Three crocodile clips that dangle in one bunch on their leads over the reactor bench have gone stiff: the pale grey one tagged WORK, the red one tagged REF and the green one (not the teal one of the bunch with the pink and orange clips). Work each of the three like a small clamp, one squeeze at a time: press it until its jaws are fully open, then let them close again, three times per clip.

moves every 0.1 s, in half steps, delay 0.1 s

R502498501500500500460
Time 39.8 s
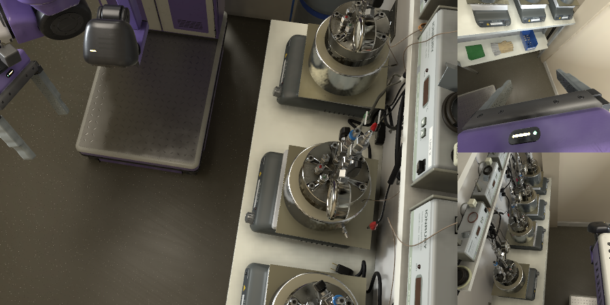C572 R412712328533583454471462412110e321705365

R514492495500500500460
R535484484500500500460
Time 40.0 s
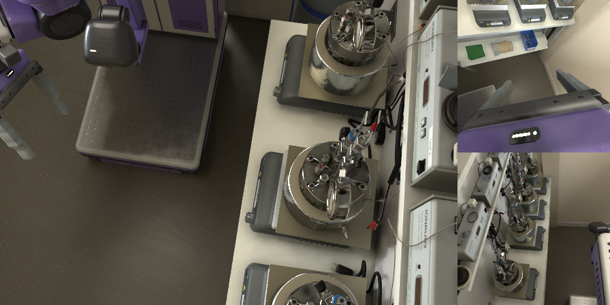C572 R413711327533583454471462412100e322704365

R564478475500498500460
R587476471500498500460
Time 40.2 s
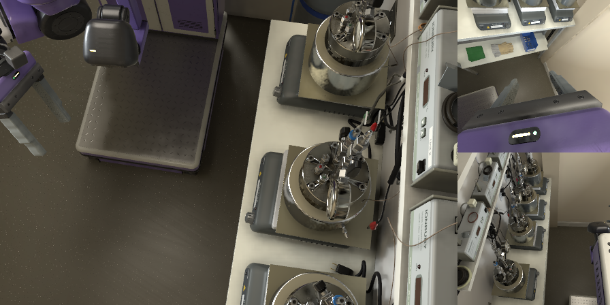C572 R419709325533583454472463412060e326699361

R600480473500498500461
R607488478501498498500
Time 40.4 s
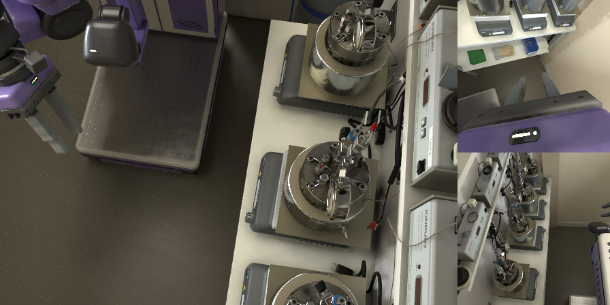C572 R430707321533583455473463411021e334692355

R611494486501498496500e578458446
R612500492501498496500e583472443
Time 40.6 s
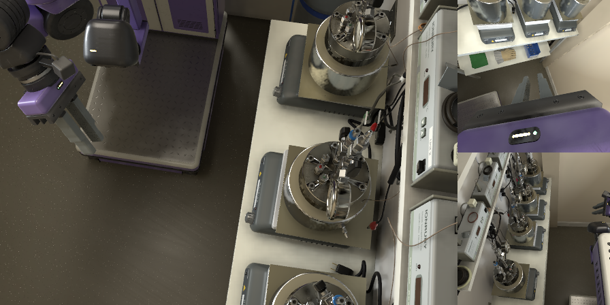C572 R442707319534583456473464411021e342687349

R610506498504496495500e593492433
R610512503504496495500e595502434
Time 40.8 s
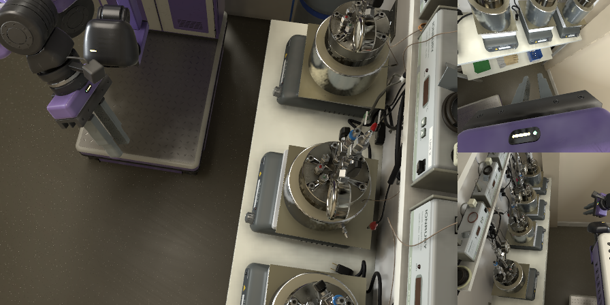C572 R454707319535583458473466410021e352686342

R610518510503496492500e599518435
R608522516503496492500e594516446
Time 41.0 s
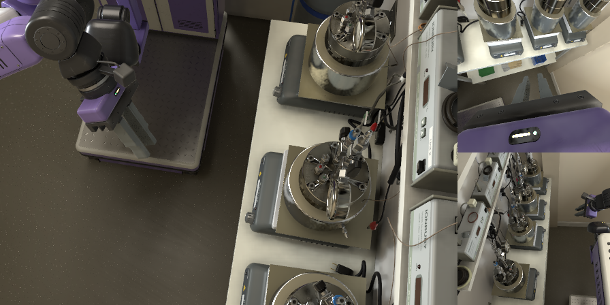C572 R466710320538583459474467409021e363687335

R604526521506496492500e590512458
R602528527506496492500e595528457
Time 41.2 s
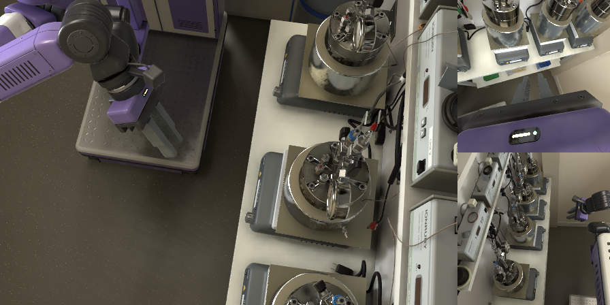C572 R478713321540583462474470408021e373688330

R601532532507496490500e595534461
R601534536507494490500e585522474
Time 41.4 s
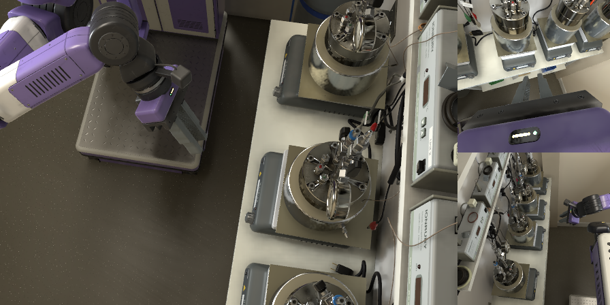C572 R489716325543583465475474407021e384692326

R597534541508494489500e575516484
R593536546508494489500e571520486
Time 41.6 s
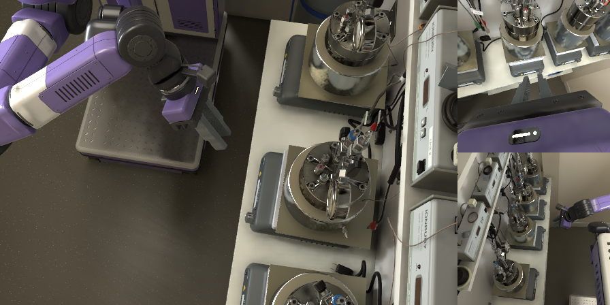C572 R500721329547582468476477406021e393693324

R591536552510494487500
R589536558512494487500
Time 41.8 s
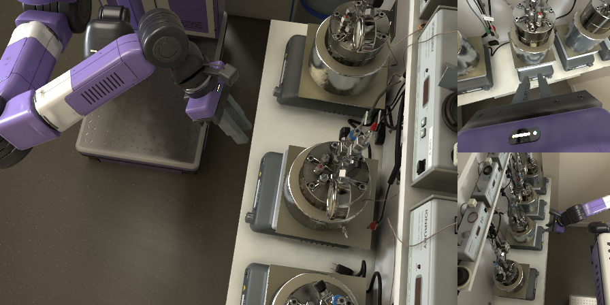C572 R510725334551581472477482404021e401695322

R587536561514492485500
R583534565513492482500
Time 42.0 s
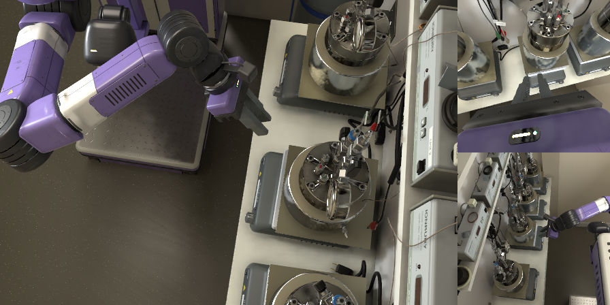C572 R520729341556580478479488403021e408699322

R570530563513492482500
R556520555511492486500
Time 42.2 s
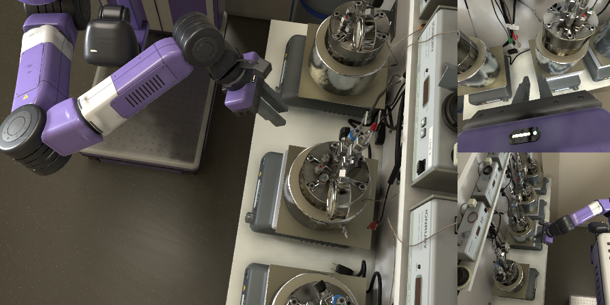C572 R528733347561577483481494402021e414703321

R540512540508494489500
R524506528506496492500
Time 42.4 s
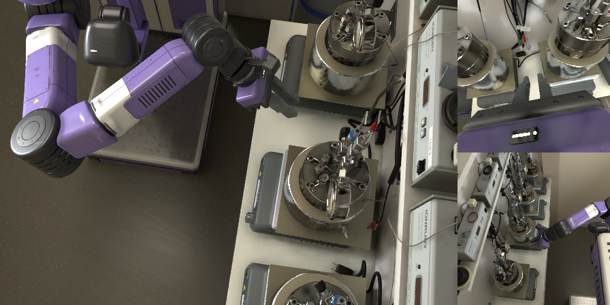C572 R533735352564575487483498401021e418705321

R511502516504498495500
hold
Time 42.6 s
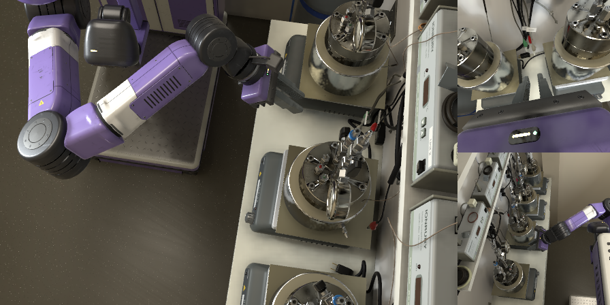C572 R535735354566574489484500401021e419707321

hold
hold
hold
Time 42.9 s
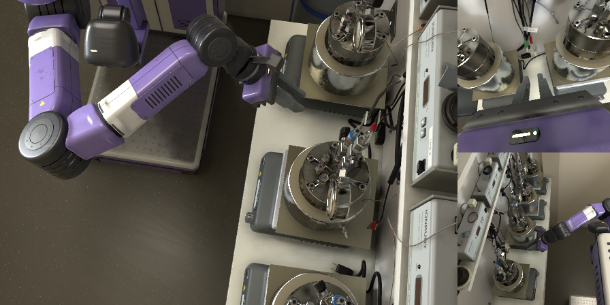C572 R535735354566574489484500401021e419707321

hold
R496494502
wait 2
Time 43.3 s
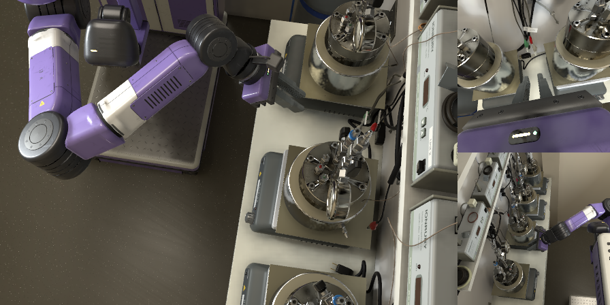C572 R535735354566574489484500401021e418707321

R500498500
R515506494
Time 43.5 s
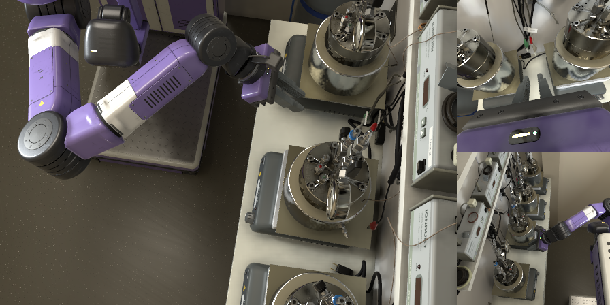C572 R535735354566574489484500401021e418707321

R535518487
R557528481500500497500
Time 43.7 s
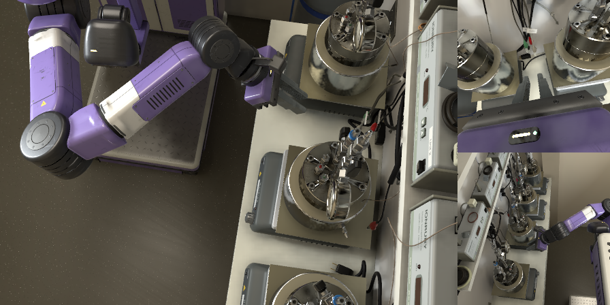C572 R539737352566574489484500401021e421708321

R571534476e551536506
R576538472500500497500
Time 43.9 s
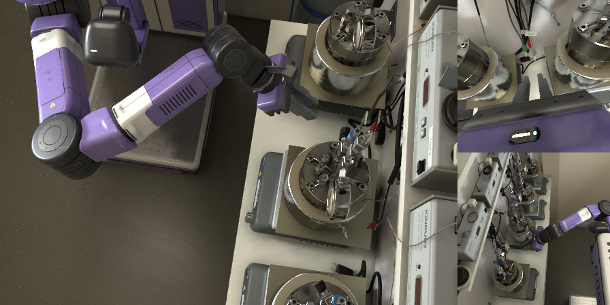C572 R546741349567574489484500401021e426712321

R576538475498500496500
R564530481498502496500
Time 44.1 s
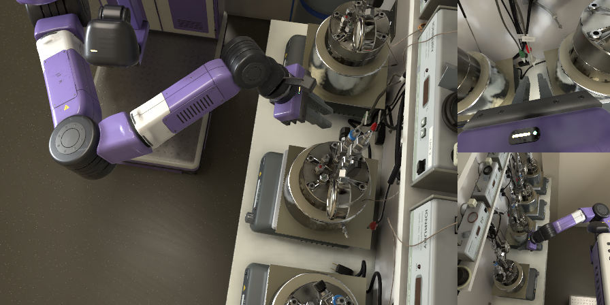C572 R555746346567573489484500401021e432715323

R551522489
R533514493500500497500
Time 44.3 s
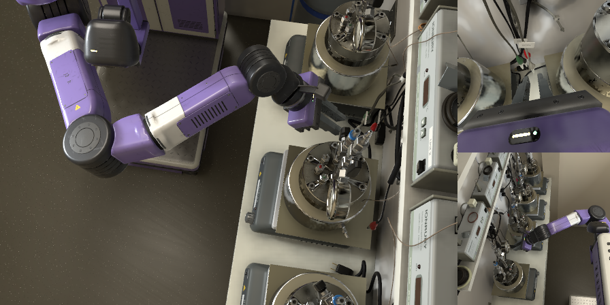C572 R561749345567573489483500401021e437717324

R520506497
hold
